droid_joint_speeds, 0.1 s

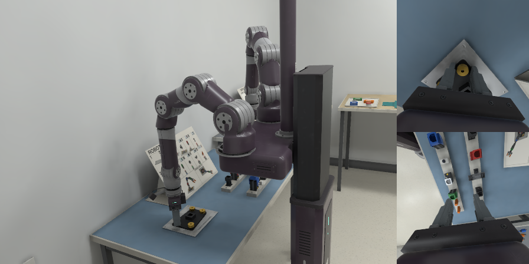R joints 52 13 37 115 0 16 39, 234 -415 254, 0 1 -100, 100 -4 0, 48. L joints -9 56 46 78 -78 0 -56, 367 139 26, -1 0 -100, 60 -80 0, 36. Torso joints 775. Base. Camera -364 1106 762, 50 -82 -29, -86 -50 -8

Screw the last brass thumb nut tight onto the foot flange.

[0.00, 0.00, 0.00, 0.00, 0.00, 0.00, -0.01, 0.49, 0.00, 0.01, -0.03, 0.03, 0.99, -0.01, 0.96, 0.61, 0.000, 0.000, 0.000, 0.00]
